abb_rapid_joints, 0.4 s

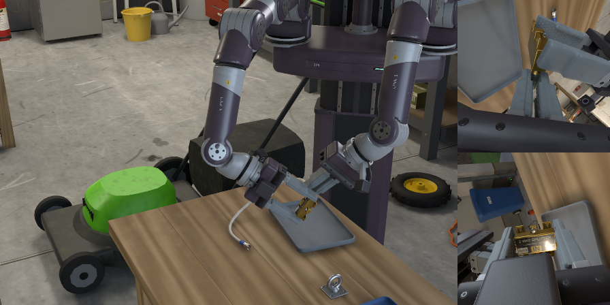R joints 9 81 5 67 -115 -67 111, 521 -73 105, -3 85 -53, 16 -52 -84, 54. L joints -13 58 24 76 -103 -45 -43, 470 -65 122, -5 -70 -71, 23 -70 67, 10. Torso joints 846. Camera 1724 68 818, -87 -22 -43, -24 97 -2
T_ROB_R: MoveAbsJ [8.9,81.1,5.2,66.7,-114.7,-66.7,110.8], vmax, fine, tool0;
T_ROB_R: g_MoveTo 53.9;
T_ROB_L: MoveAbsJ [-13.0,58.0,24.1,75.9,-103.4,-45.5,-42.8], vmax, fine, tool0;
T_ROB_L: g_MoveTo 10.4;
Set_torso [846.0];

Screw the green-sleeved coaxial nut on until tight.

T_ROB_R: MoveAbsJ [8.8,80.7,5.4,67.1,-114.2,-66.1,110.0], vmax, fine, tool0;
T_ROB_R: g_MoveTo 44.2;
T_ROB_L: MoveAbsJ [-20.5,61.9,10.8,75.6,-138.1,-40.0,1.1], vmax, fine, tool0;
T_ROB_L: g_MoveTo 0.4;
